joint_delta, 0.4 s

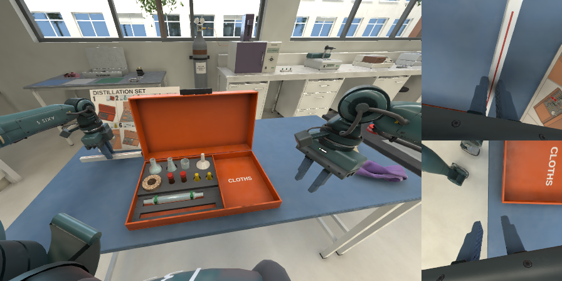R joints 92 38 -80 104 -79 97 115, 422 -123 165, -9 9 -99, 73 68 0, 30. L joints 110 85 -117 79 -84 82 -69, 394 579 70, 3 -6 -100, 88 48 0, 13. Torso joints 378. Base. Head 20 36. Camera 112 30 471, 76 28 -59, 34 -94 0

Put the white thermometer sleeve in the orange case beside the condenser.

L548573559601458601542496 B500500500 E500500
